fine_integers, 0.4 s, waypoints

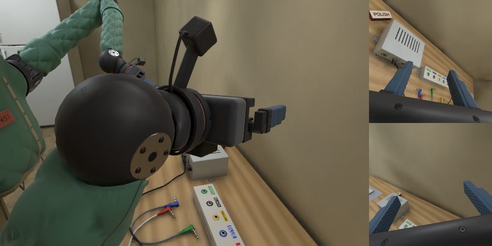R 735 -419 442, 72 66 -21, 69 -71 14, 110. L 616 80 301, 78 -35 -52, 8 -76 64, 60. Camera 618 -721 570, 11 89 -44, 99 -12 0
73484,-41868,44203,-19803,-9474,-16875,11000,61598,8023,30104,22665,4944,10569,6030

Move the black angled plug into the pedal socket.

73482,-41870,47203,-19801,-9483,-16886,11000,61597,8021,33104,22669,4974,10639,6030
